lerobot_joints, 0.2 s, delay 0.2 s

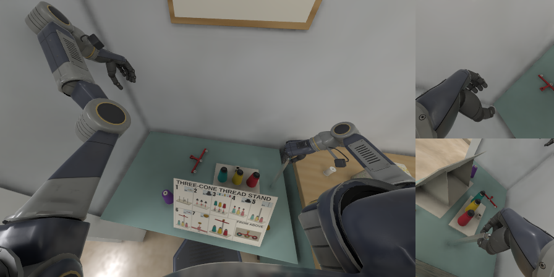R joints 94 71 -95 78 110 -79 -90, 365 -431 245, 0 0 -100, 34 94 0, 4, tips 15 32 124, 17 56 126, 7 45 63, -11 43 56, -22 42 51. L joints 0 92 41 33 -16 -96 -47, 696 230 517, -6 -2 -100, -83 55 3, 50, tips 15 -15 124, 21 -79 126, 4 -79 125, -12 -80 122, -27 -82 109. Torso joints 718. Base. Camera 109 -14 822, 61 -10 -78, -16 -99 0
{"right_j1.pos": 93.5, "right_j2.pos": 70.8, "right_j3.pos": -94.8, "right_j4.pos": 78.1, "right_j5.pos": 109.5, "right_j6.pos": -79.2, "right_j7.pos": -89.9, "right_grip.pos": 4, "right_thumb_x.pos": 15.3, "right_thumb_y.pos": 31.7, "right_thumb_z.pos": 124.3, "right_index_x.pos": 16.6, "right_index_y.pos": 55.8, "right_index_z.pos": 126.0, "right_middle_x.pos": 6.7, "right_middle_y.pos": 45.0, "right_middle_z.pos": 62.7, "right_ring_x.pos": -10.5, "right_ring_y.pos": 42.5, "right_ring_z.pos": 55.5, "right_little_x.pos": -22.1, "right_little_y.pos": 42.1, "right_little_z.pos": 50.7, "left_j1.pos": -0.3, "left_j2.pos": 92.1, "left_j3.pos": 40.9, "left_j4.pos": 32.8, "left_j5.pos": -16.4, "left_j6.pos": -96.0, "left_j7.pos": -46.8, "left_grip.pos": 52, "left_thumb_x.pos": 15.0, "left_thumb_y.pos": -14.6, "left_thumb_z.pos": 124.3, "left_index_x.pos": 21.0, "left_index_y.pos": -79.3, "left_index_z.pos": 125.5, "left_middle_x.pos": 4.2, "left_middle_y.pos": -79.3, "left_middle_z.pos": 125.2, "left_ring_x.pos": -12.4, "left_ring_y.pos": -80.0, "left_ring_z.pos": 121.6, "left_little_x.pos": -27.4, "left_little_y.pos": -82.2, "left_little_z.pos": 109.4, "t1.pos": 717.5, "forward.pos": 0.0, "left.pos": 0.0, "turn_left.pos": 0.0}

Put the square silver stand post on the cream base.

{"right_j1.pos": 91.6, "right_j2.pos": 72.4, "right_j3.pos": -93.5, "right_j4.pos": 78.7, "right_j5.pos": 110.6, "right_j6.pos": -79.3, "right_j7.pos": -87.2, "right_grip.pos": 0, "right_thumb_x.pos": 16.0, "right_thumb_y.pos": 42.1, "right_thumb_z.pos": 121.0, "right_index_x.pos": 18.2, "right_index_y.pos": 44.2, "right_index_z.pos": 122.0, "right_middle_x.pos": 6.7, "right_middle_y.pos": 44.9, "right_middle_z.pos": 62.6, "right_ring_x.pos": -10.8, "right_ring_y.pos": 42.8, "right_ring_z.pos": 55.2, "right_little_x.pos": -21.7, "right_little_y.pos": 42.0, "right_little_z.pos": 50.7, "left_j1.pos": -0.2, "left_j2.pos": 92.1, "left_j3.pos": 40.9, "left_j4.pos": 32.8, "left_j5.pos": -16.4, "left_j6.pos": -95.9, "left_j7.pos": -46.9, "left_grip.pos": 52, "left_thumb_x.pos": 15.1, "left_thumb_y.pos": -14.3, "left_thumb_z.pos": 124.4, "left_index_x.pos": 20.9, "left_index_y.pos": -79.1, "left_index_z.pos": 125.5, "left_middle_x.pos": 4.1, "left_middle_y.pos": -79.5, "left_middle_z.pos": 125.4, "left_ring_x.pos": -12.5, "left_ring_y.pos": -79.6, "left_ring_z.pos": 121.6, "left_little_x.pos": -27.4, "left_little_y.pos": -82.3, "left_little_z.pos": 109.4, "t1.pos": 717.9, "forward.pos": -0.1, "left.pos": 0.0, "turn_left.pos": 0.0}
